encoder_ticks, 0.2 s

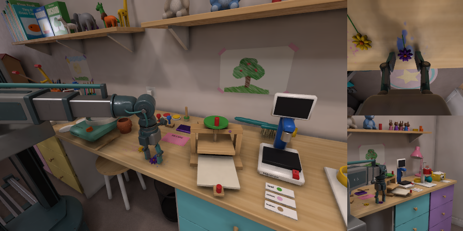R joints -32 85 81 109 0 -85 -58, 599 343 18, 0 0 -100, 100 0 0, 48. Torso joints 496. Camera 937 -36 443, -46 77 -44, 87 49 -7
1685,3011,81,109,2050,1084,1389,48,496

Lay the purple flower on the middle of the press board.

1685,3011,81,109,2050,1084,1389,38,496
